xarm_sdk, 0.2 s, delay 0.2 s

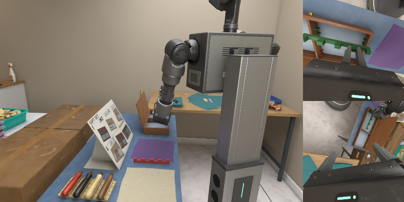R 678 -194 439, -14 43 -89, -28 85 45, 110. L 471 181 114, 3 8 -100, -93 36 0, 15. Base. Camera -805 635 622, 93 -26 -27, -27 -96 1
right.set_servo_cartesian([678.2, -194.1, 439.4, 153.0, 0.2, -162.0])
right.set_gripper_position(850)
left.set_servo_cartesian([471.3, 180.7, 113.7, 180.0, 4.7, -111.1])
left.set_gripper_position(115)
base.move(0.0, 0.0, 0.0)

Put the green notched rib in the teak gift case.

right.set_servo_cartesian([677.1, -193.8, 440.2, 152.9, 0.2, -162.0])
left.set_servo_cartesian([477.7, 178.7, 96.9, 180.1, 4.5, -110.9])
left.set_gripper_position(0)
